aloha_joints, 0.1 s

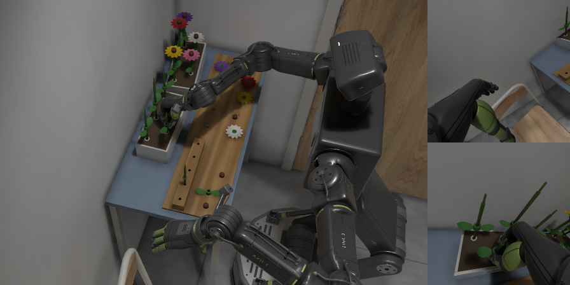R joints 68 24 -75 92 30 -85 99, 589 -69 886, 16 21 -96, 87 -49 4, 6, tips 16 31 125, 16 59 126, 7 45 64, -10 42 58, -21 41 52. L joints 54 104 -38 116 93 -67 19, 382 448 1071, 0 0 -100, -100 0 0, 96, tips 15 12 123, 21 -106 124, 4 -106 125, -13 -107 122, -28 -104 102. Torso joints 396. Base. Camera 221 992 2254, 11 -60 -80, -97 -25 5
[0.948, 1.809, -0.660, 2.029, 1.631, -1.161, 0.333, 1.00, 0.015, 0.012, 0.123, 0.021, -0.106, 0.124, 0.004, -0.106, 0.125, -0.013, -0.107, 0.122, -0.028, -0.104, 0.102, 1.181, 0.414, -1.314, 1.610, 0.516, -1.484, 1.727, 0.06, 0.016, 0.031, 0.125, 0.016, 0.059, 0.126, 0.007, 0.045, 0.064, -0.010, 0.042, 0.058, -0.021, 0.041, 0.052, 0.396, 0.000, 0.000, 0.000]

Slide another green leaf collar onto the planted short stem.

[0.948, 1.809, -0.660, 2.029, 1.631, -1.161, 0.333, 1.00, 0.015, 0.012, 0.123, 0.021, -0.106, 0.124, 0.004, -0.106, 0.125, -0.013, -0.107, 0.122, -0.028, -0.104, 0.102, 1.181, 0.414, -1.314, 1.610, 0.516, -1.485, 1.727, 0.07, 0.016, 0.029, 0.125, 0.016, 0.061, 0.125, 0.007, 0.044, 0.064, -0.011, 0.043, 0.058, -0.021, 0.040, 0.053, 0.396, 0.000, 0.000, 0.000]
